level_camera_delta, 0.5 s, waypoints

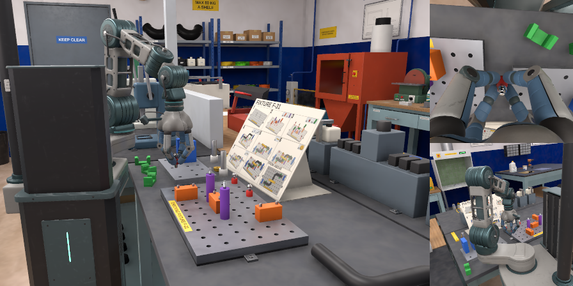R -128 299 1107, 0 100 0, 40 0 92, 14, tips 0 -16 156, 17 0 156, 0 17 157, -16 0 156. Base. Camera 401, 0 22 98, 100 1 0

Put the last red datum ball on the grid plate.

R549500319500518500486t500512493i480500488m501479487r519500489 B500500500
